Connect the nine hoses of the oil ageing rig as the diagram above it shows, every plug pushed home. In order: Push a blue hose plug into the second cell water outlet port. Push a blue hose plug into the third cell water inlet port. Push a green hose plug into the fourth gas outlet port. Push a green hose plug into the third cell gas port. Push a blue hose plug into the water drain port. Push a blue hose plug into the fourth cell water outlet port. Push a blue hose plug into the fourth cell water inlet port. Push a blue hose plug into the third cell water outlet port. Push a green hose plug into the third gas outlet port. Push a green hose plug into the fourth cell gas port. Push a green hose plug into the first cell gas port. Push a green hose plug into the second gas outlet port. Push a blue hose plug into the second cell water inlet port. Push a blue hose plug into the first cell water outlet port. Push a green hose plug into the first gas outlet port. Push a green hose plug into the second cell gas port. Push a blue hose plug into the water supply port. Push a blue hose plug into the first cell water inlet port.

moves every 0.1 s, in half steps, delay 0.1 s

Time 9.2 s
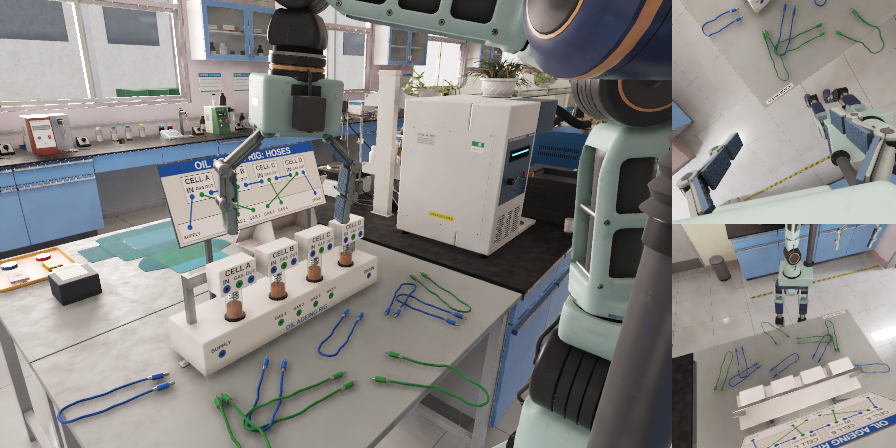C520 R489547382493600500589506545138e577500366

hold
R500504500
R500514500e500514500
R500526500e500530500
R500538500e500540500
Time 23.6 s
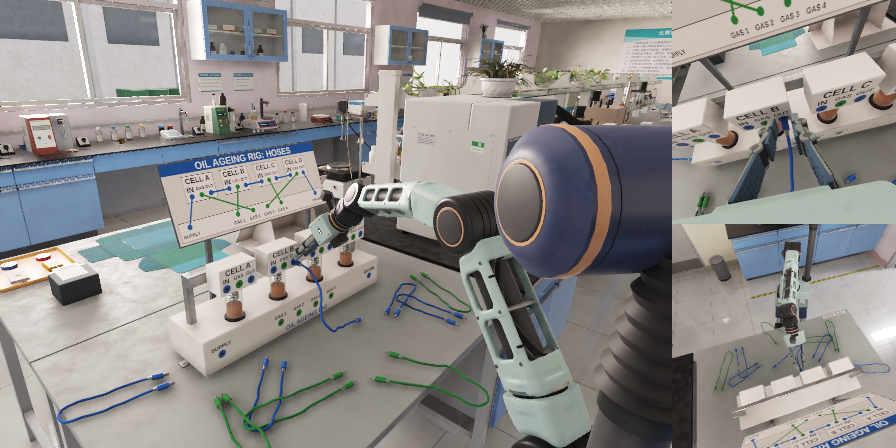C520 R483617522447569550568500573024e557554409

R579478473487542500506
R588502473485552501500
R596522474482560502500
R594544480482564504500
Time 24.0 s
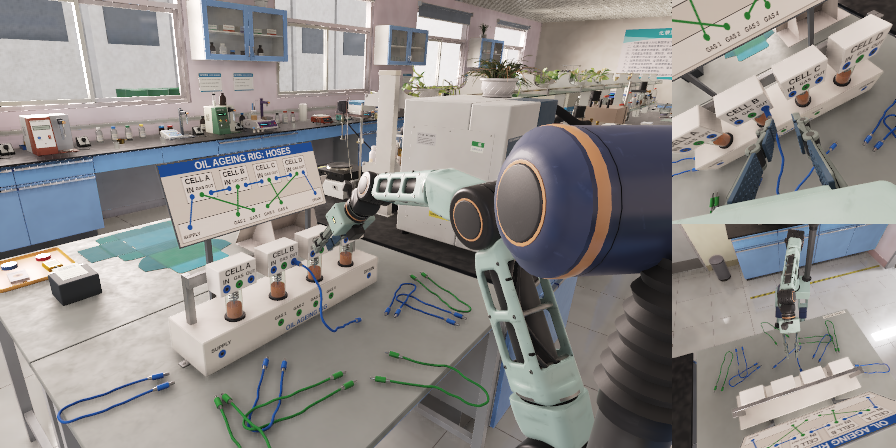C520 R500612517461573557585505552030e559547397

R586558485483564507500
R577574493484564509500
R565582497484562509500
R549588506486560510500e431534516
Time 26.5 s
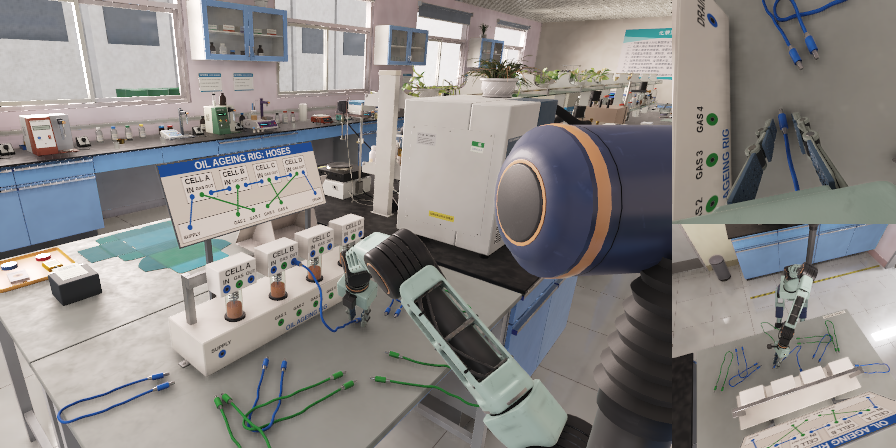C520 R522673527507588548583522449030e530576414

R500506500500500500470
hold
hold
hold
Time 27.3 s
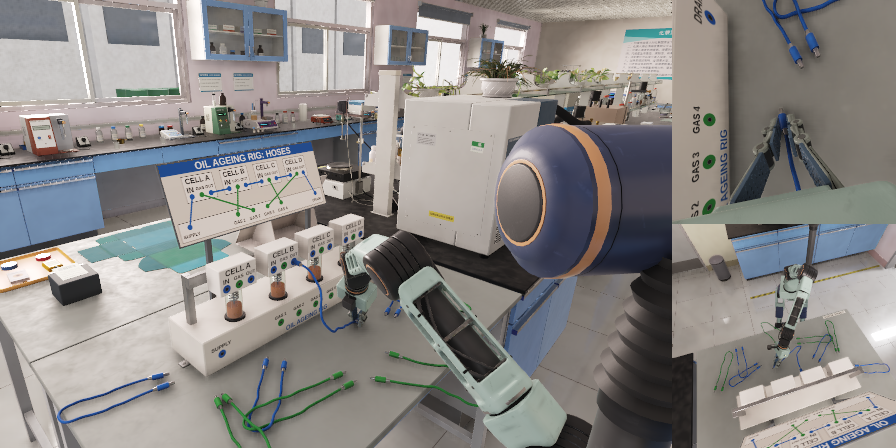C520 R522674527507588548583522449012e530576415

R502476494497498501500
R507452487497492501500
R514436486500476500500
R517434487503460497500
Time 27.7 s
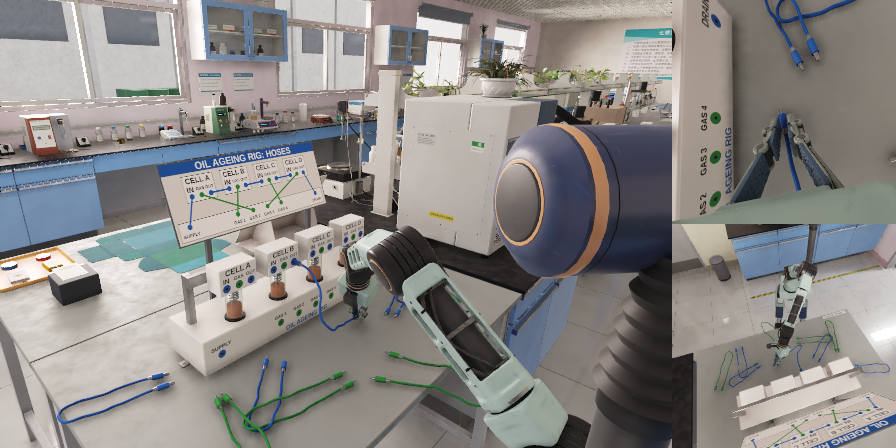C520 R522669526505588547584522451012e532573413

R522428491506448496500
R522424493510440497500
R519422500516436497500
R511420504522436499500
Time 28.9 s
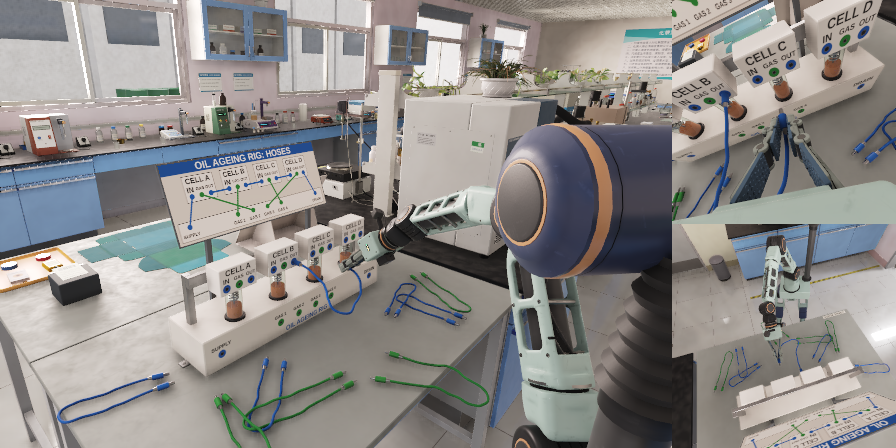C520 R511630526446565553573505568012e580552413

R459492515505496498500
R476500515
R490502509
hold
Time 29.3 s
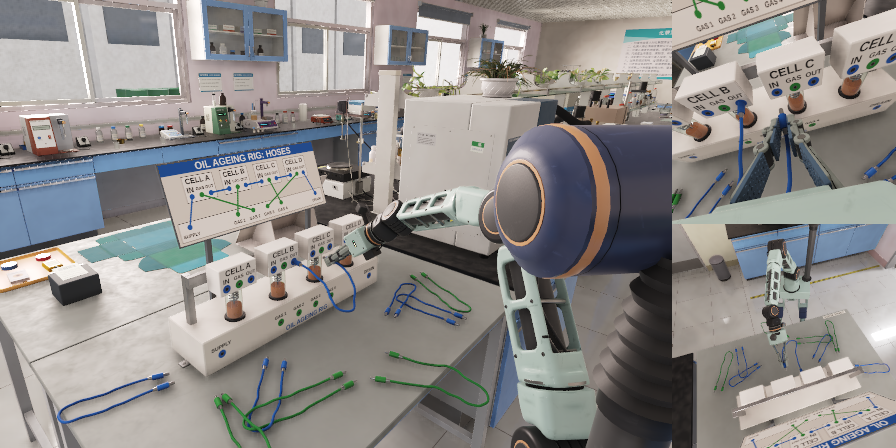C520 R503627529444564553569500572012e576555416

hold
hold
R485500514501498498500
R469500527
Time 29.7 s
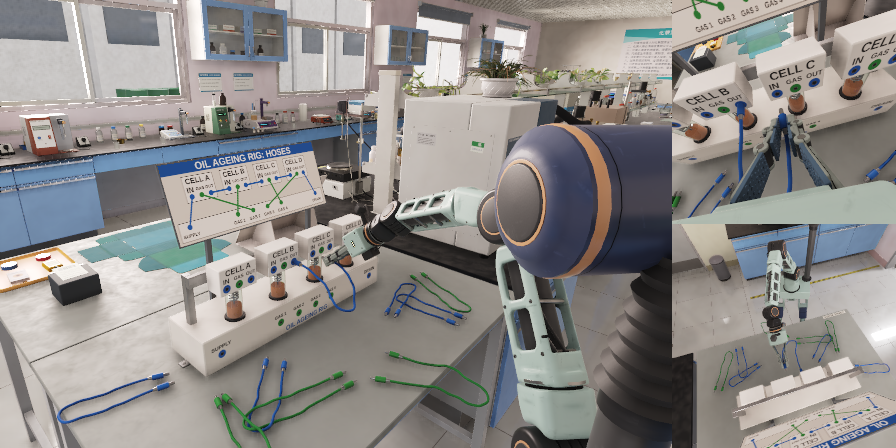C520 R502627530444564553569500572012e576555417

R466502530
R472500526
R478500522502500501500
R481502517501500503500
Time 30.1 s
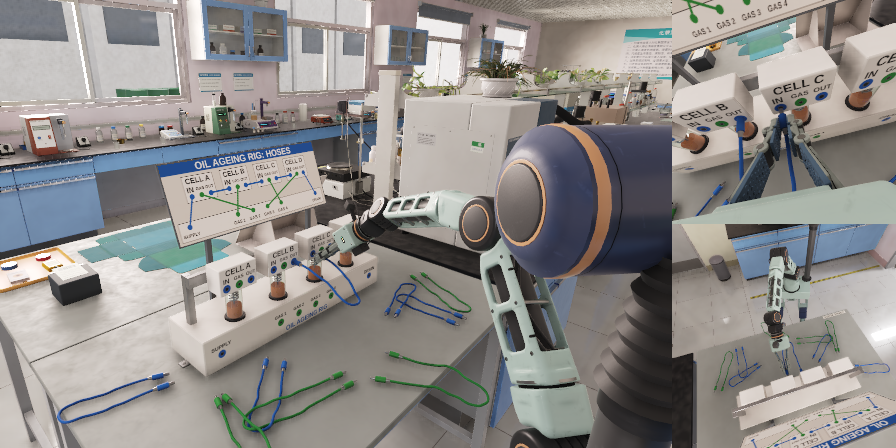C520 R495627536444564553568500573012e570560421

R490500511
R494500506502500501500
hold
hold
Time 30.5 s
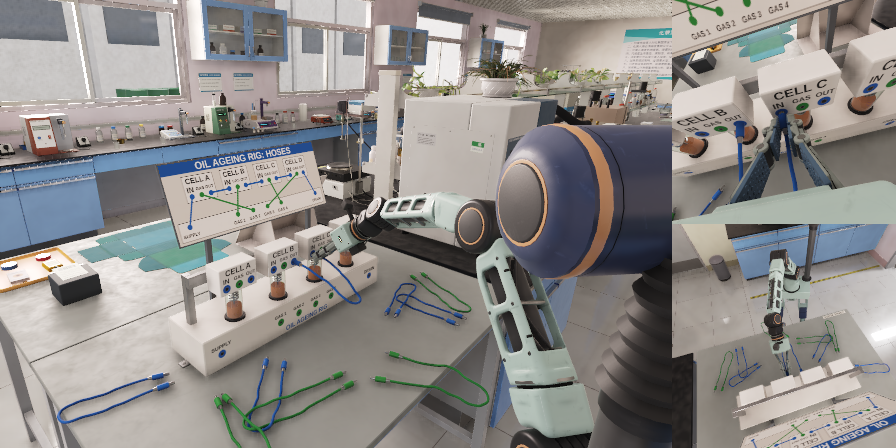C520 R494628537443563553568500573012e569562423

hold
R485498514503500503500
R474498520504500506500
R471498522
R472496520505502504500
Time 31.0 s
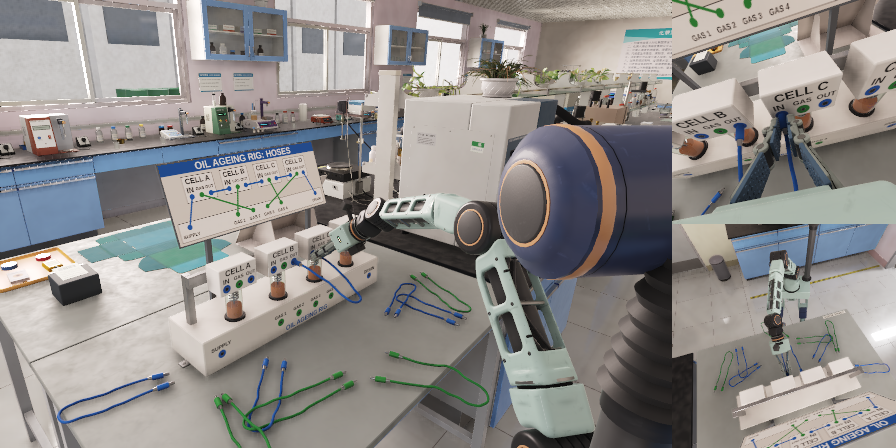C520 R492628538443563553568500574012e569563425

R472498520
hold
R472498520
R474498519
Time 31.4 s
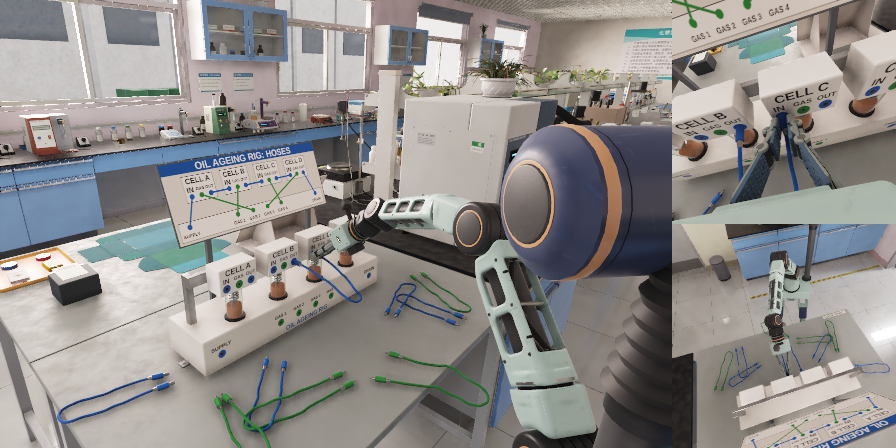C520 R492628538443563553568500573012e568563425

R488498509504500501500
R503500499500500500500
R506500496
hold
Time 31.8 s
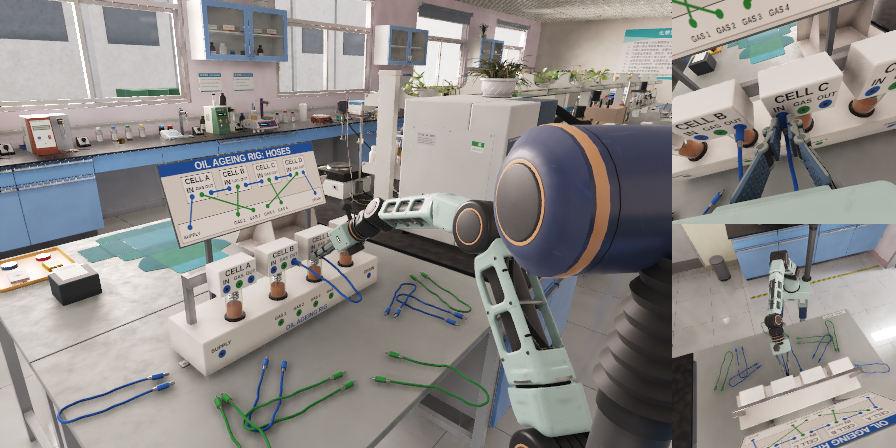C520 R492628538443563553568500573012e569562424

hold
R501500498501500498512
R500500500
R500500500500500500500
hold
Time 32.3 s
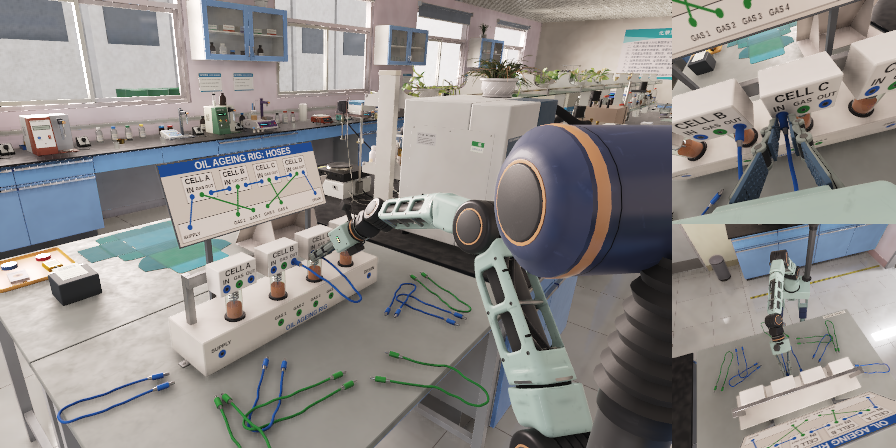C520 R492628538444563554568499573022e569562424

R500500500
hold
hold
R508478496
R516456491
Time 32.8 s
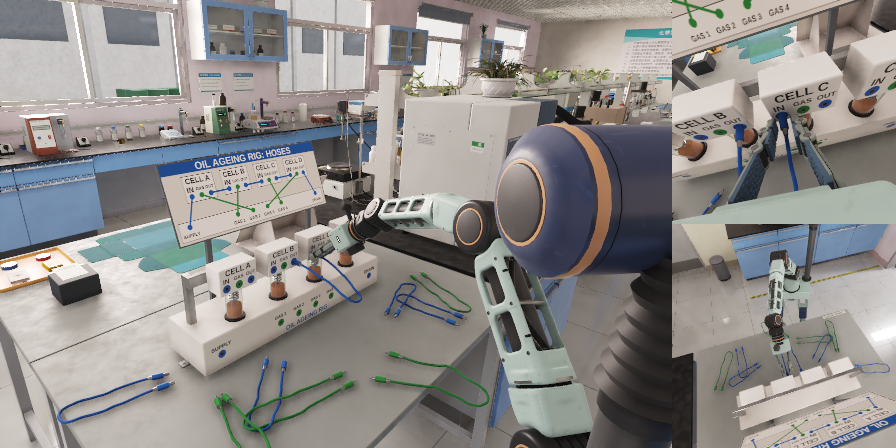C520 R492627538443563553568500573024e569562424

R531444483499500497500
R546450478497498497500
R561466460495494496500e529464459
R571488442493490495506
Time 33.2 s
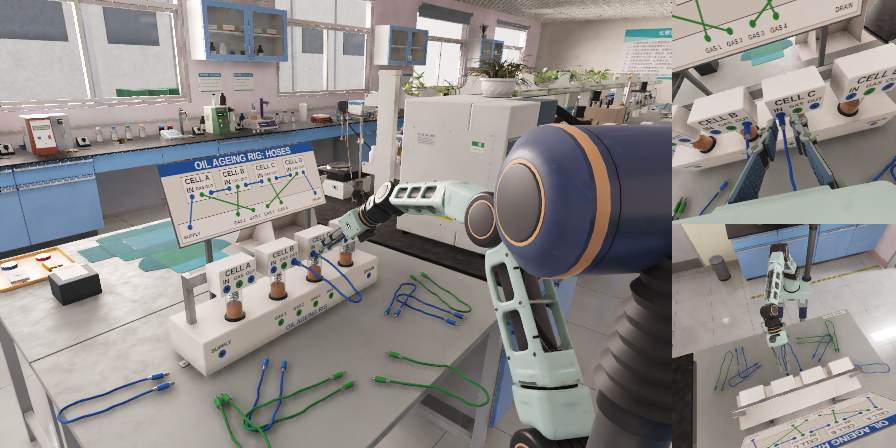C520 R501616534444564552568499574024e572557418

R574508428494488494500
R574526422494486494500
R570540421492484493500
R566550421492484493500
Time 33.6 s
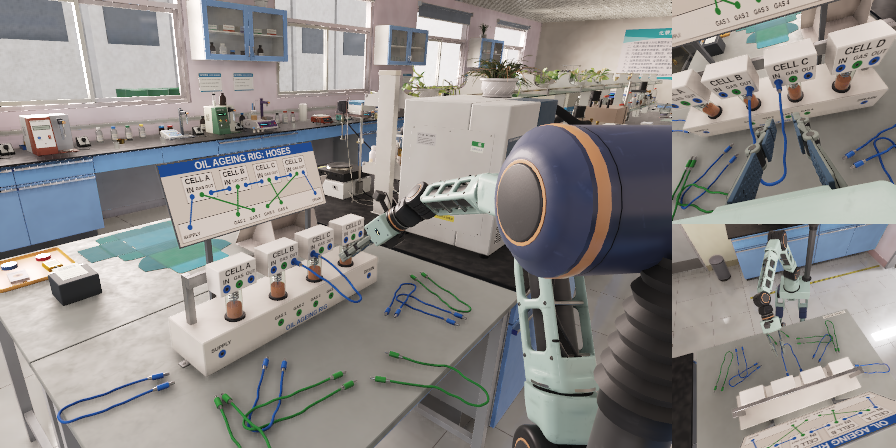C520 R517619518442569544561500579030e581549407

R564558425493484495500
R564562427495484496500
R562568433497486497500
R560574436497486497500
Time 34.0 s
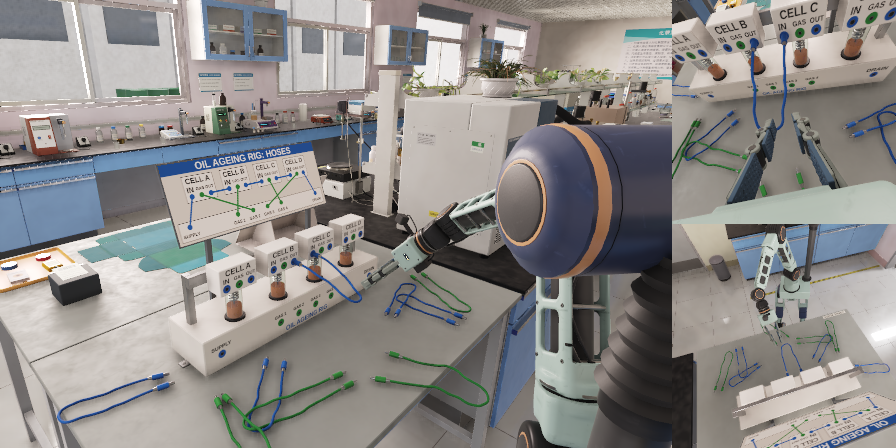C520 R531631502440572536552500586030e588545400

R560578445498490499500
R560582451500494500500
R554584462
R548580472502500501500
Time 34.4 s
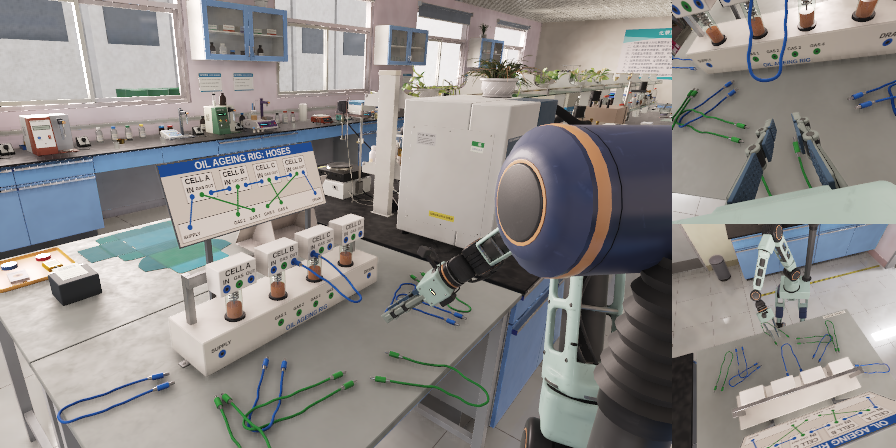C520 R543648490438572532546500589030e595545398

R538574483501500503500
R528562493
R513544500
R503530503
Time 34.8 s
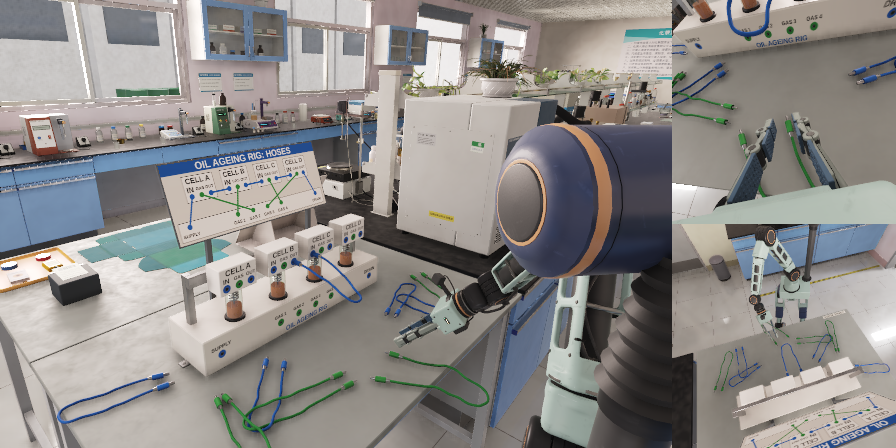C520 R551663488437571532546500589030e603549404

R497514501
hold
R500500500
hold
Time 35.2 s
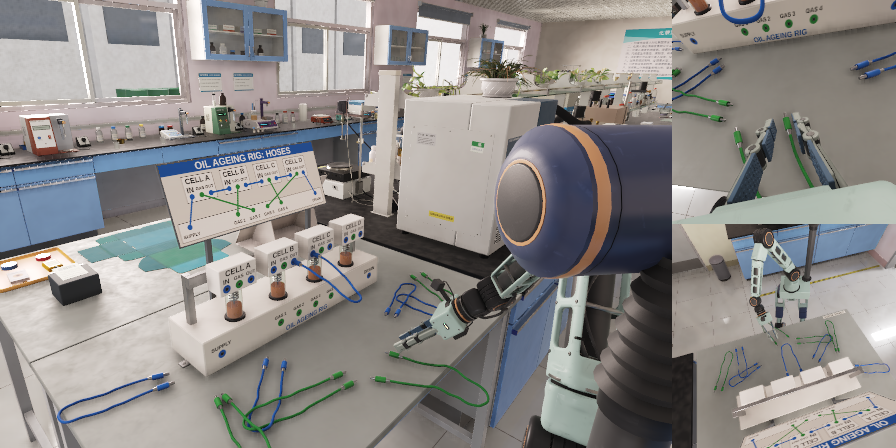C520 R551666488437571532546500589030e605551407

hold
hold
R499518504502498501500
R495534507502494501500
R493540508
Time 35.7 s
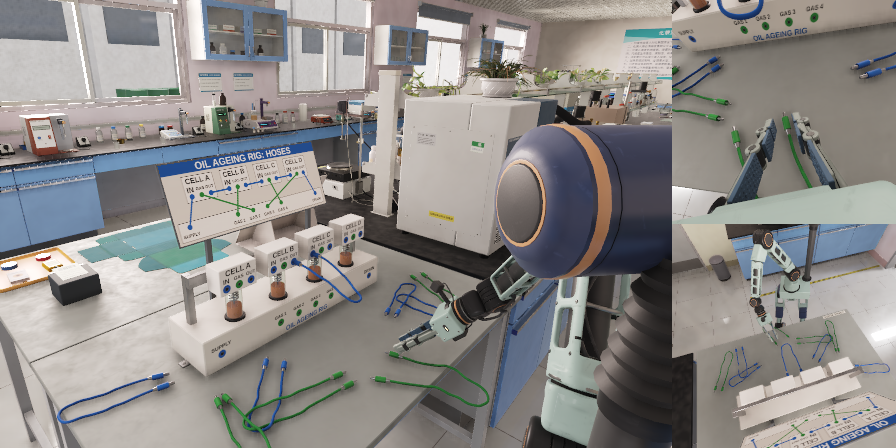C520 R550670489437570532544500590030e607554410

R492536506
R492526504
R495516502
R497508501
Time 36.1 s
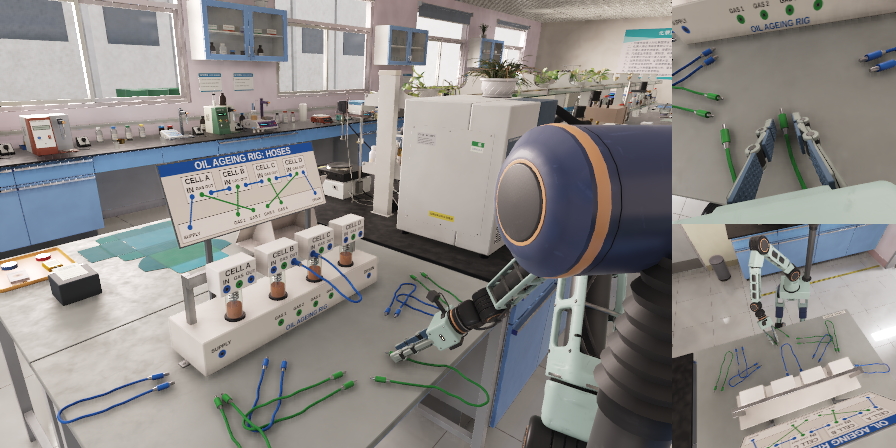C520 R549675490436570531544500590030e609558414

hold
hold
R500506500500500500490
R500506500500500500490
R500506500499500497490
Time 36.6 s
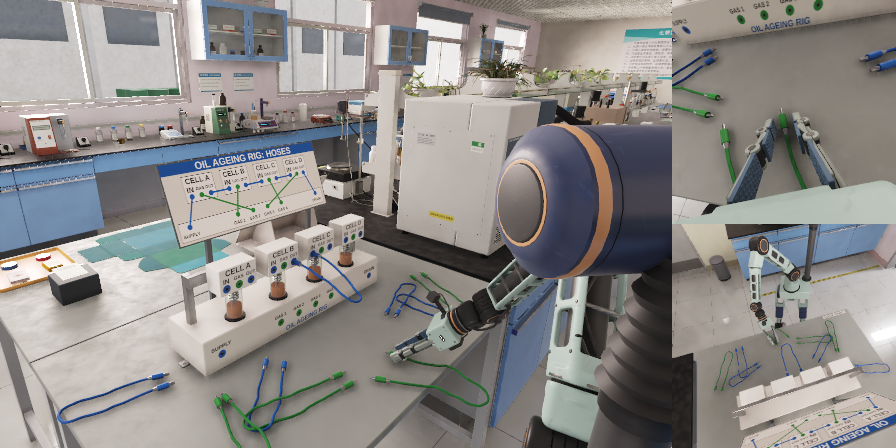C520 R549676489436570531543500590028e609558415

R499506502499500497490
R499504502501500498490
R502504501500500500484
hold
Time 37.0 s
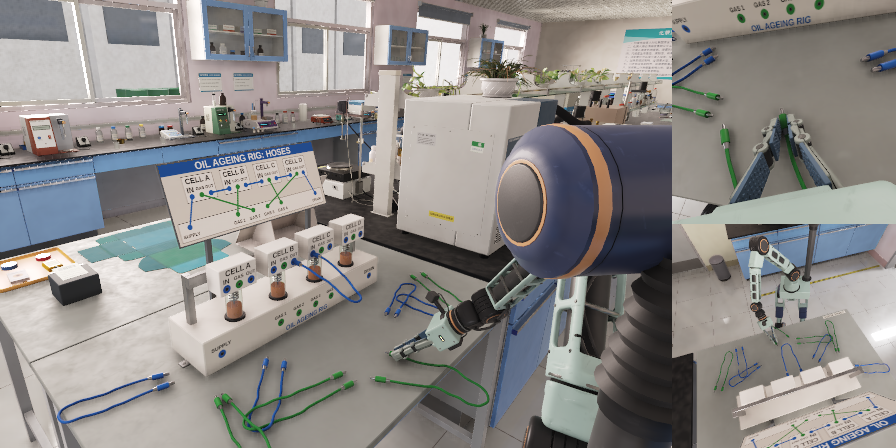C520 R549676489436570531543500590013e609558415

hold
hold
hold
R504486499
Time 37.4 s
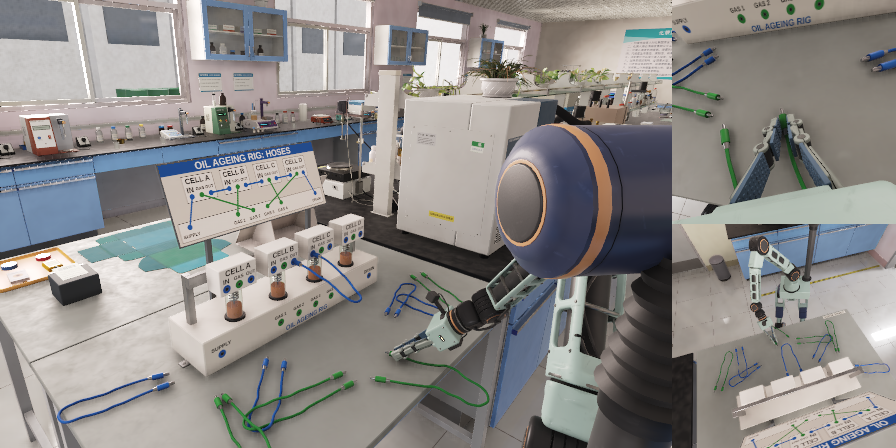C520 R549676489436570531543500590012e609558415

R508470501
R507466517501500498500
R504474542503502499500
R504482573503504499500
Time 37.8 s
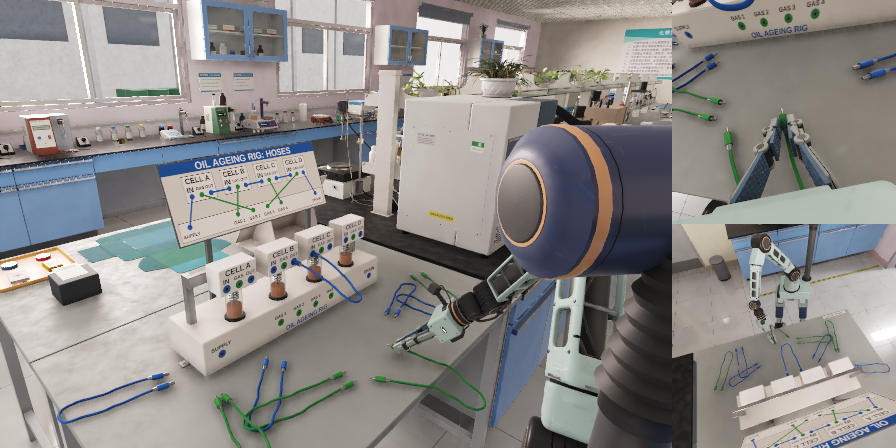C520 R550670492437571531544499590012e606556412

R503484594503508499500
R505488606503512497500
R507492608503516497500
R504492609504516499500
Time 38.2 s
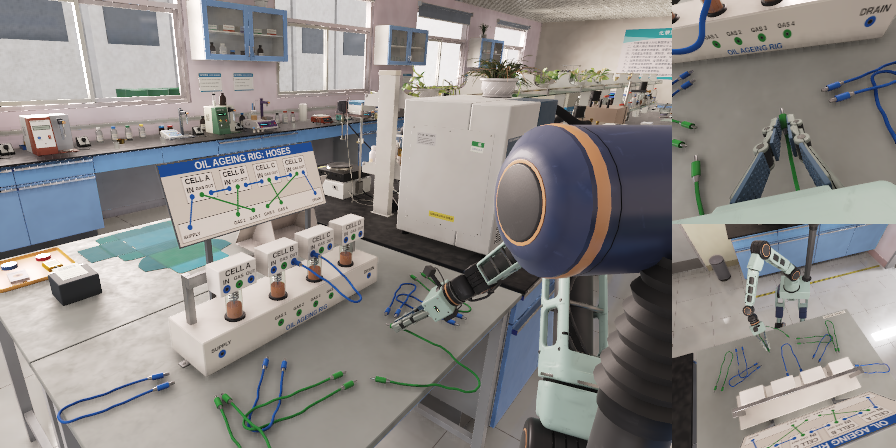C520 R551667513440571536549497587012e603560420

R496494602504516501500
R480494582502514501500
R460494560502512501500
R434496538500512500500
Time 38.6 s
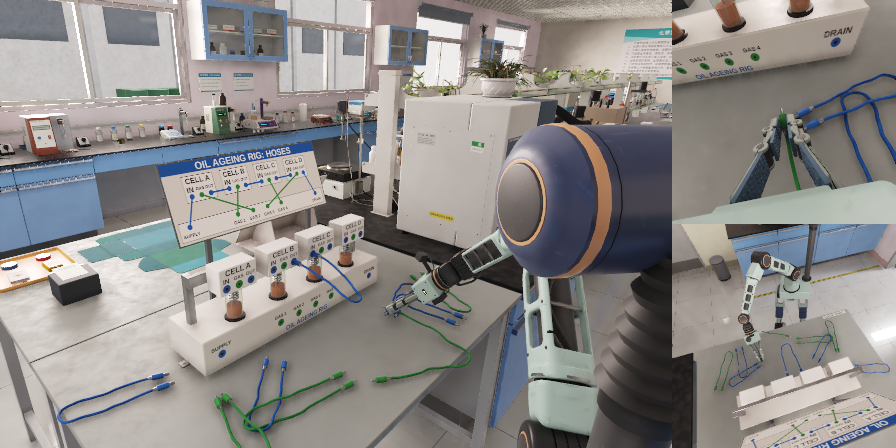C520 R548666533444571542557497582012e597568429

R412498520499514502500
R402500508499514502500
R404500502499512504500
R418502505
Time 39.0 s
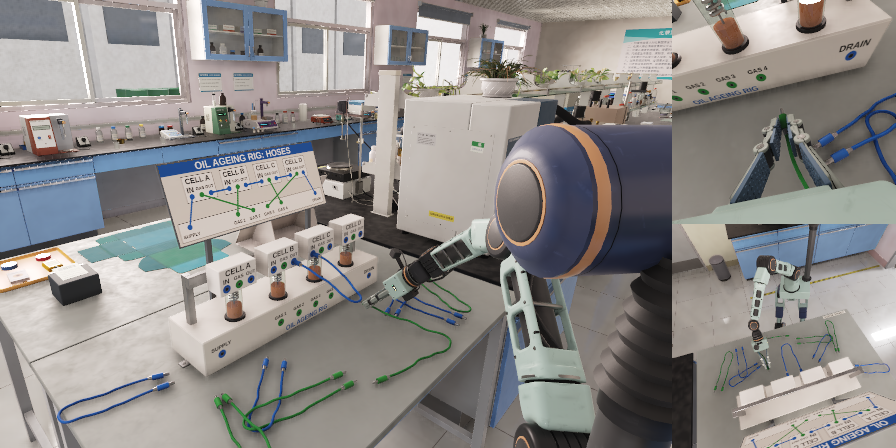C520 R529666537447571547565498576012e586569432

R435504509499504502500
R459506513
R474504514
R488500509
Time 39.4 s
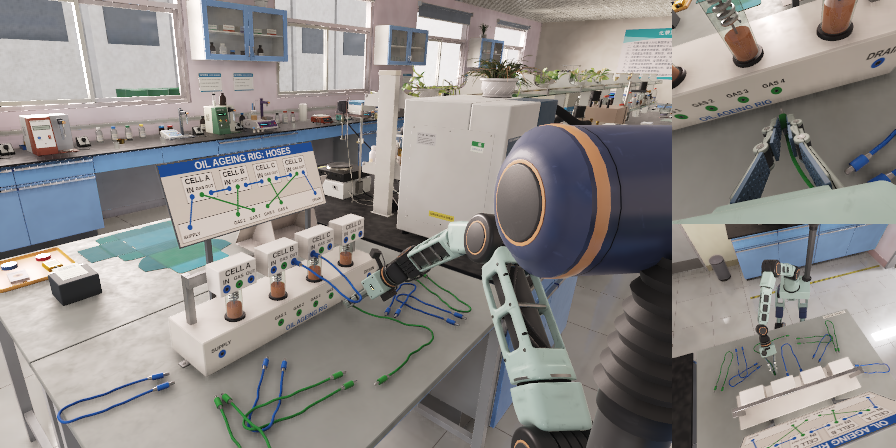C520 R517667539448570548567499574012e577572433

hold
hold
hold
R485500512
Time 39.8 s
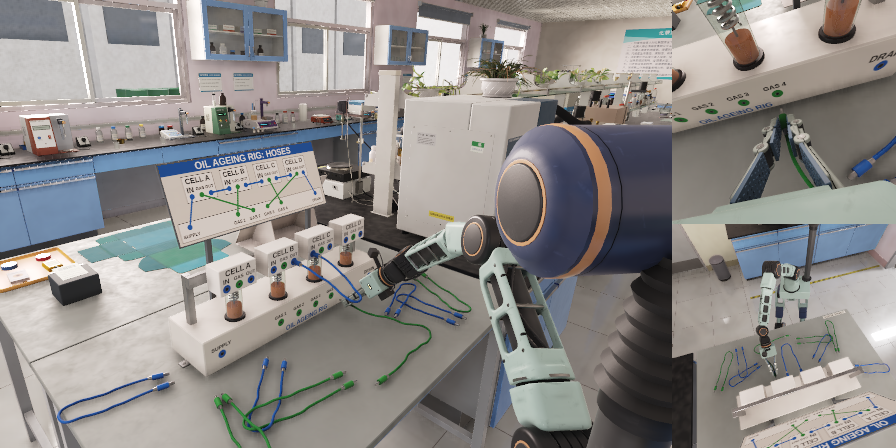C520 R516666540447570548567499574012e576573434

R472500526499498502500
R467500529e461526514
R472500526e464524511
R476498521e478520509
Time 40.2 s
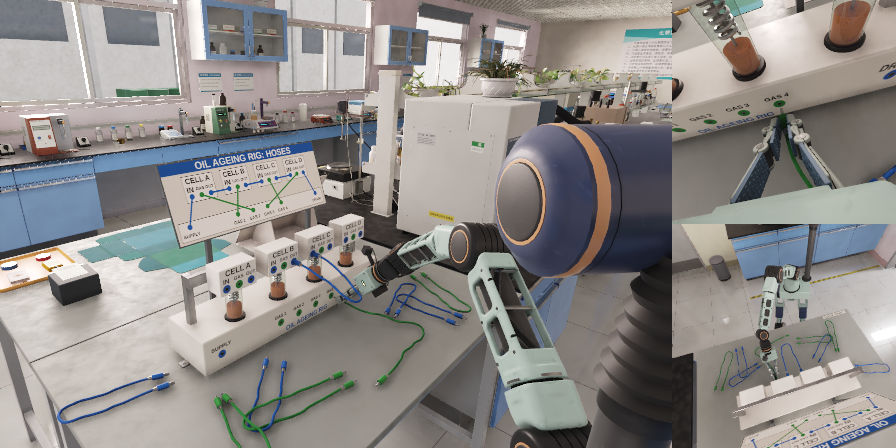C520 R510666545446570547566500575012e571577436

R481500519502502501500
R476496519505502504500
R470494525506502506500
R467494527506500506500
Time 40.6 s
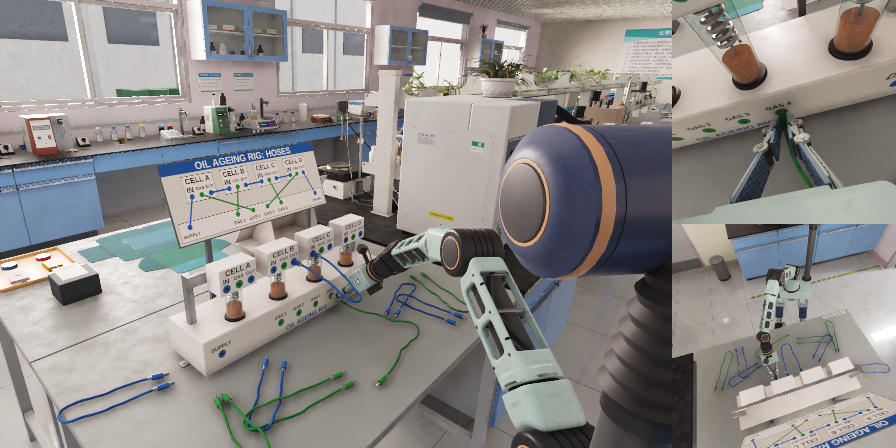C520 R508667547447570547566501575012e567581438

R464494530508502507500
R467496527
R468496525
hold
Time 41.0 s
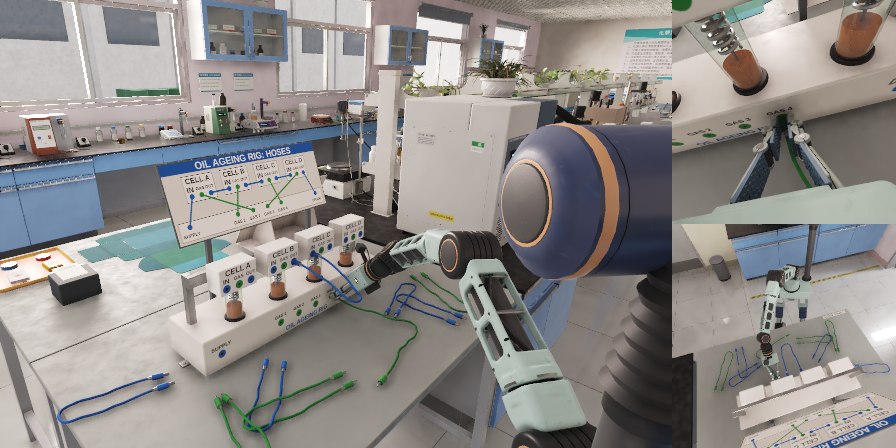C520 R506666548446569548567500575013e566582439

R477498517
R491498507503500503500
R503500497500500500500
R506500494
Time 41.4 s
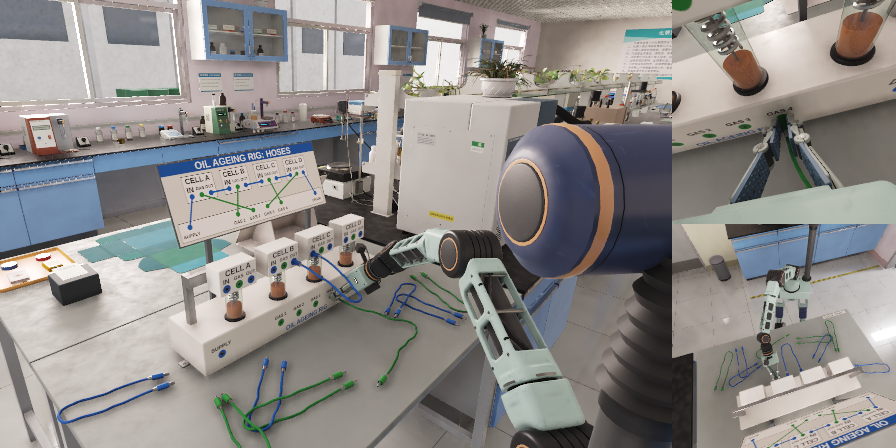C520 R506666548446569548567500575012e567581438

hold
hold
R501500498498500499511
R500502500
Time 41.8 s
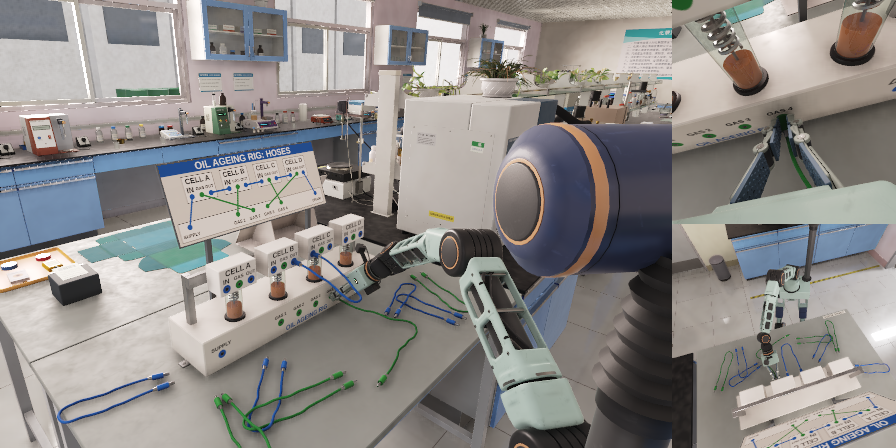C520 R506666548446569548567500574012e567580438

R499500502500500500500
hold
R500500500
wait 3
R504480495
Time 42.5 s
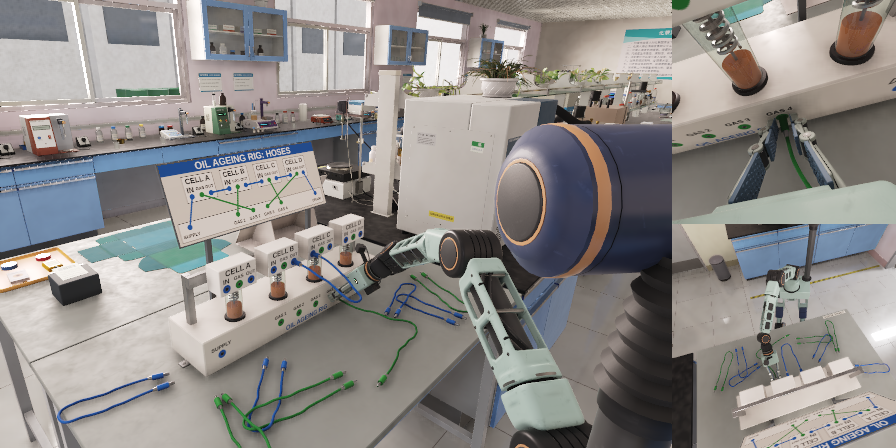C520 R506667548446569548567500574023e567581438

R511462487500498500500
R521458469500494500500
R527470452498488499500
R533482437499474497500
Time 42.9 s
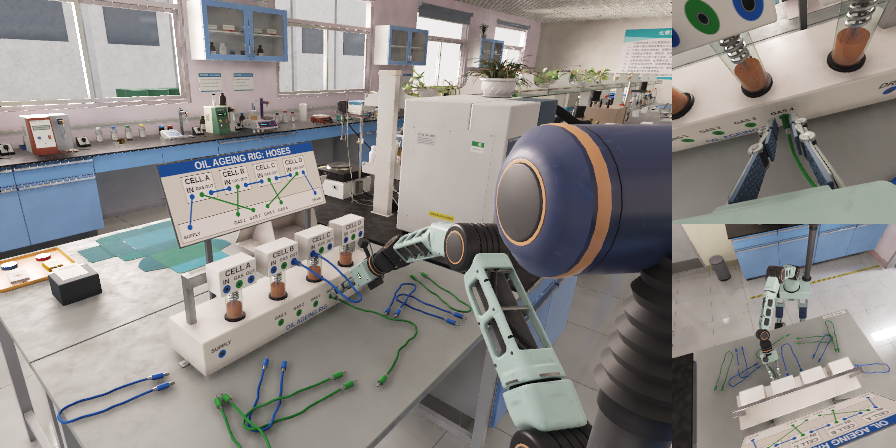C520 R509660545445569547566500576023e570575435

R536488428499458497506
R538494428497450497500
R535498430498446495500
R533500429498442495500
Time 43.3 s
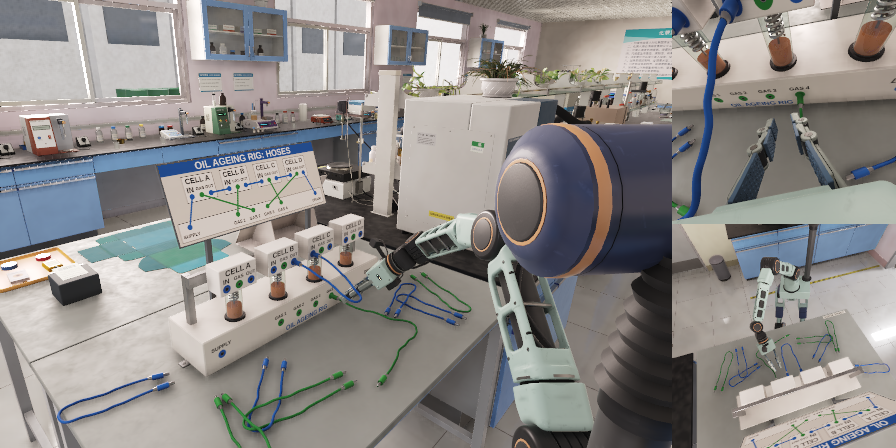C520 R516657530436571531544500590030e580570432

R536502428498442495500
R536504428498442495500
R535502425499440496500
R537502424499440496500
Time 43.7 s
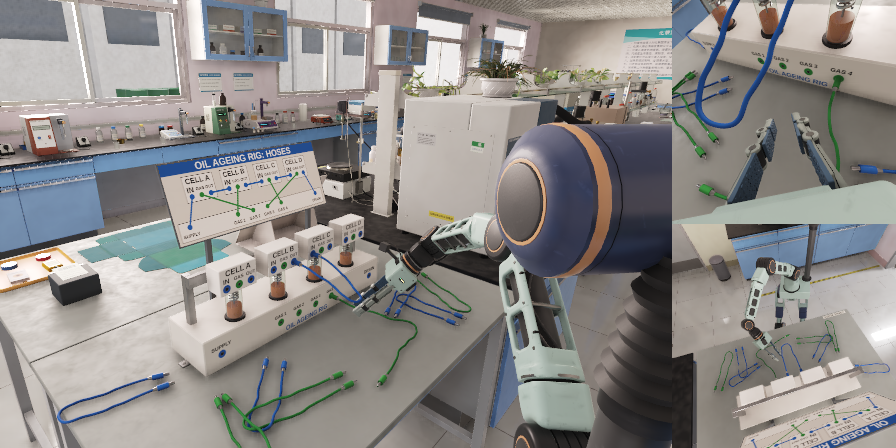C520 R524657515432573502503499600029e587572434

R535504423500440494500e497514509
R535506423500440494500e490512509
R534506421500438494500
R535506419502436494500
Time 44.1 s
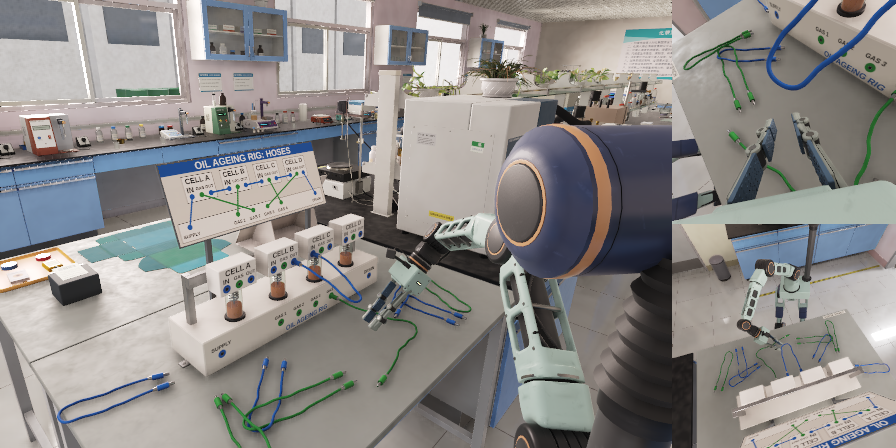C520 R533658496442576471455499589029e587574435

R530506419502438494500
R528510419501444496500
R523514423501454496500
R509520439501470498500
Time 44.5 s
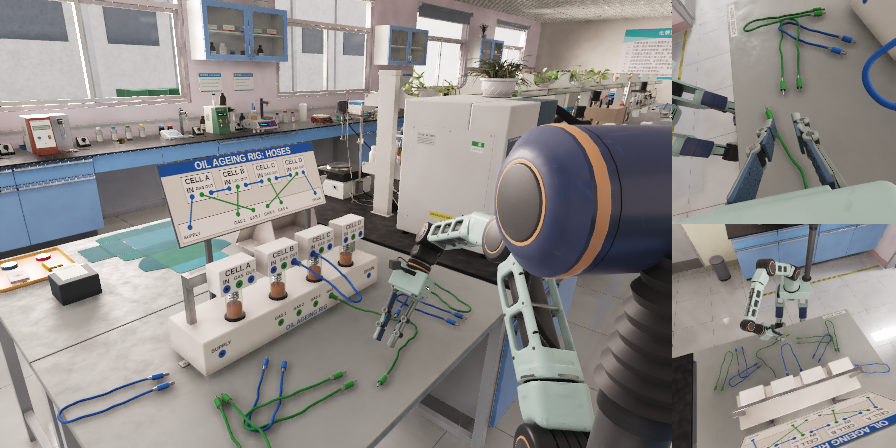C520 R539660479461579452422500562029e585571433

R494524458501482498500
R492528476
R491524488
R497514497
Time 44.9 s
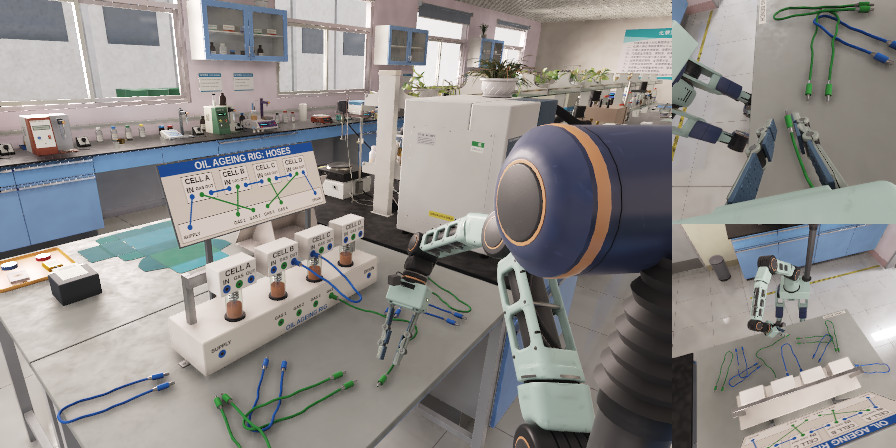C520 R539664471468579449415500553029e584569432

hold
hold
R498518506491500507500
R495536509483500513500
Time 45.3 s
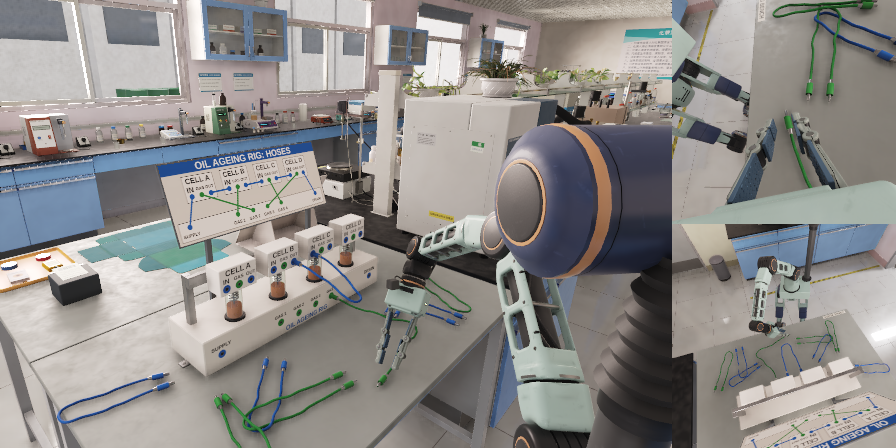C520 R538666470468579448415500553029e584570432

R494544504483500511500
R494536494490500505500
R494528492
R497520497
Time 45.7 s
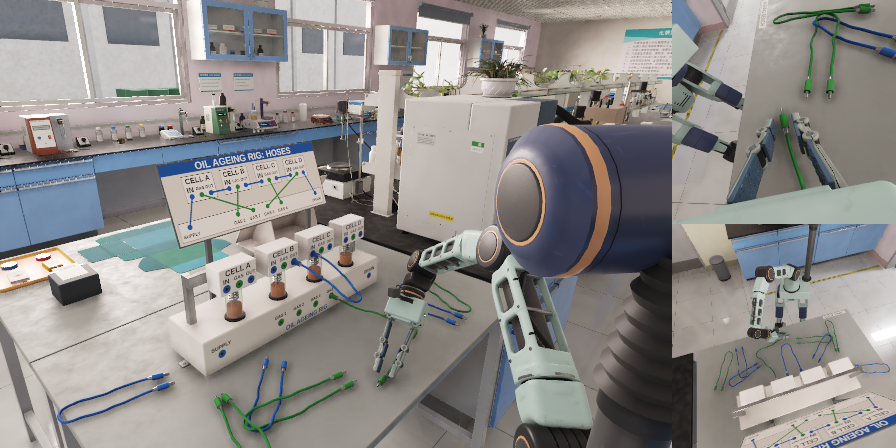C520 R537674471463571440415500553029e585581440

R499510497
hold
R499508497500500500490
R498508499500500500490
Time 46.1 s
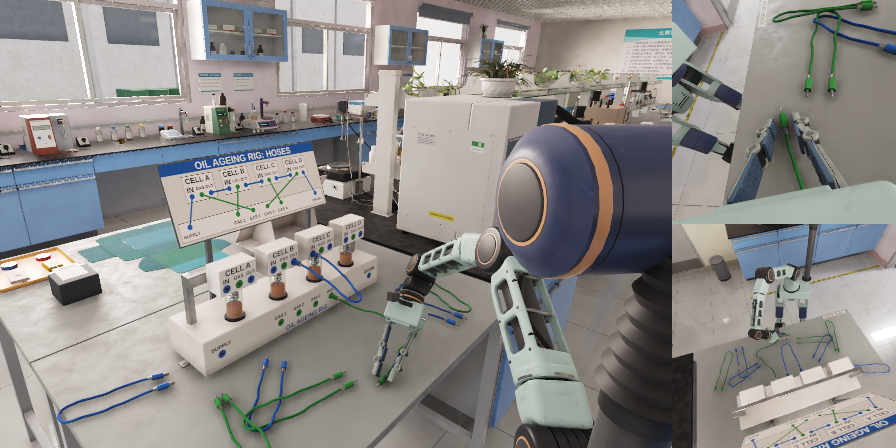C520 R537675470463571440415500553029e585582440

R498508499502500501490
R498508499502500501474
hold
hold
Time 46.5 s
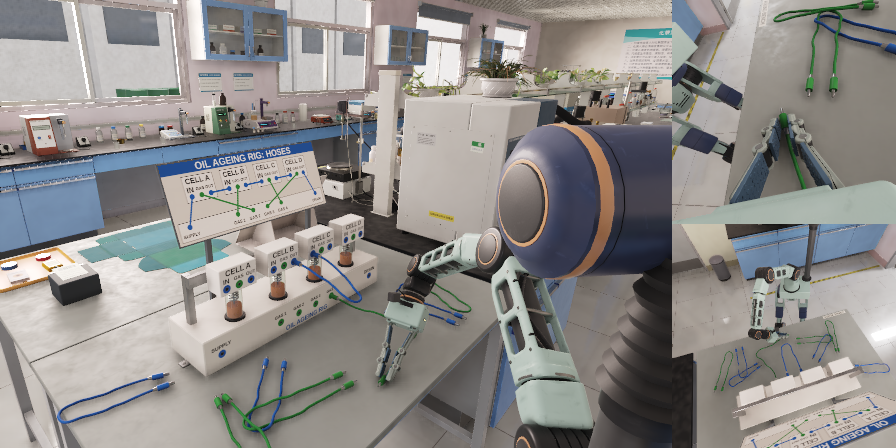C520 R537676470463570440415500553013e586582440

hold
hold
hold
hold
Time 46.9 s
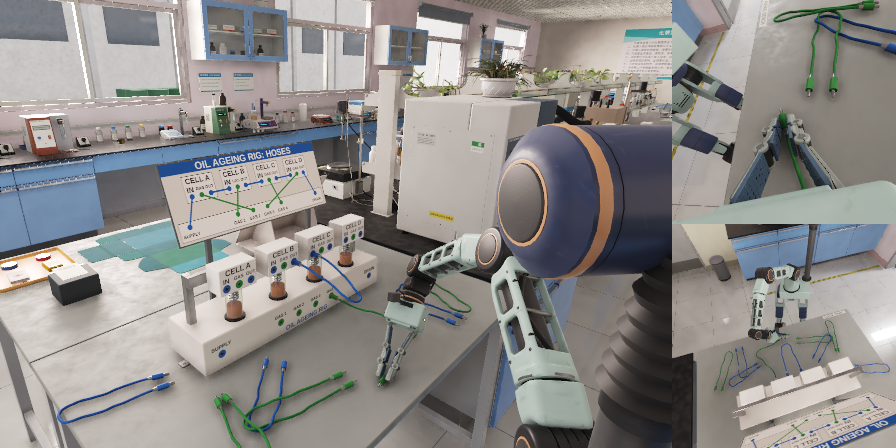C520 R537676470463570440415500553012e586582440

R499484508502502501500
R501458515502506501500
R503428522500518500500
R500414530500532500500
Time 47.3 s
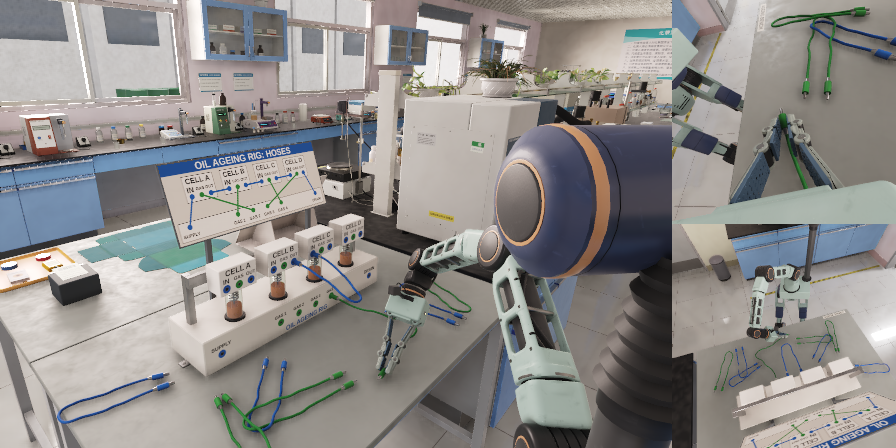C520 R537670472461571442417500556012e586580439

R498416535499544502500
R495424539499550502500
R493430544499554502500
R491434550497554501500
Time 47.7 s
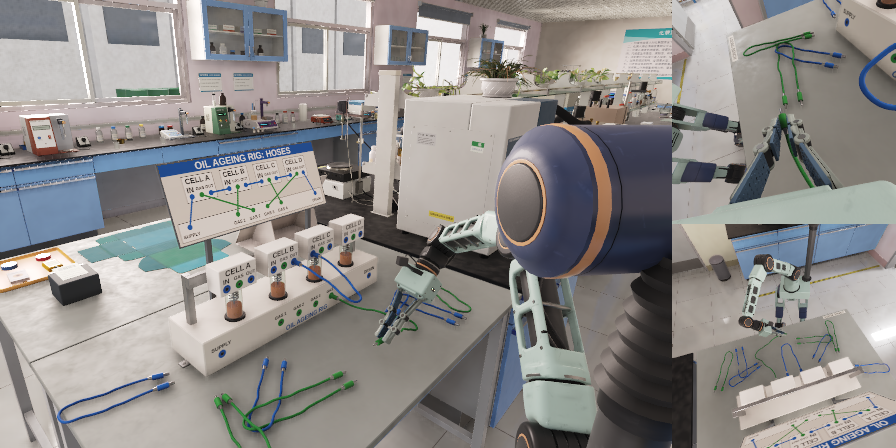C520 R536652480443571458440499580012e591569431

R489440555497554501500e499460461
R488444559500554500500
R483450562502554501500
R481454565502554501500
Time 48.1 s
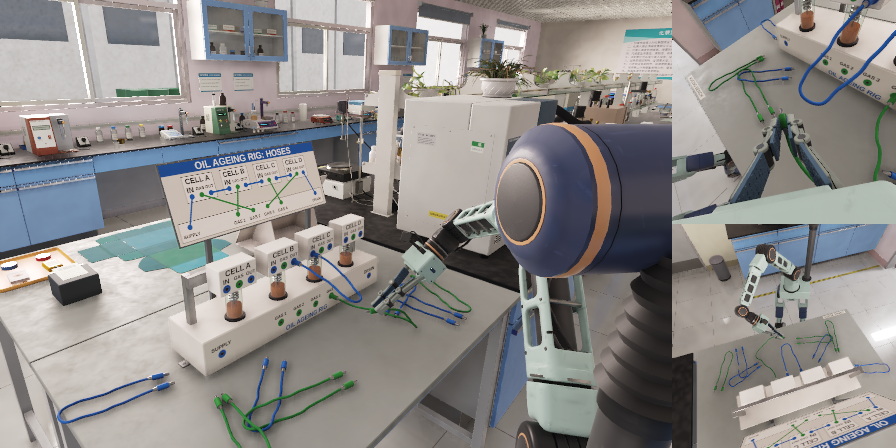C520 R534639492431570484477500597012e592561423

R478460569500554500500
R474464569500554500500
R469470570500554500500
R467474571500554500500
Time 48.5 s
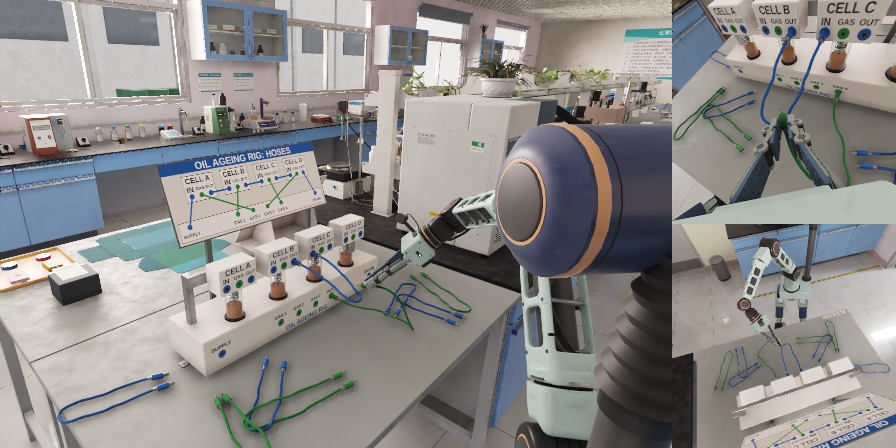C520 R528631507430570512517500599012e589555417

R463480570500554500500
R459482568503554499500
R455486569503550499500
R449488567502544501500
